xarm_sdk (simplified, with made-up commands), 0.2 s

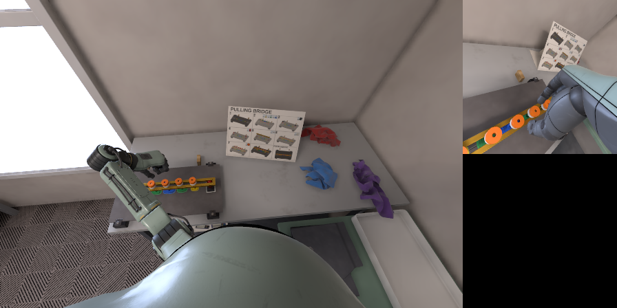R 490 409 229, 0 0 -100, 77 -64 0, 24, tips 19 26 149, 20 86 150, 8 52 89, -13 48 80. Base. Head 10 53. Camera 103 13 948, 60 10 -80, 17 -98 0
arm.set_servo_cartesian([490.4, 408.8, 229.1, -180.0, 0.0, 50.5])
arm.set_gripper_position(176)
arm.move_thumb(19.3, 26.1, 148.5)
arm.move_index(19.7, 86.1, 150.2)
arm.move_middle(8.0, 52.1, 89.2)
arm.move_ring(-13.4, 48.1, 79.8)
base.move(0.0, 0.0, 0.0)
head.move(10.0, 52.8)

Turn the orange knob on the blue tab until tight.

finish()
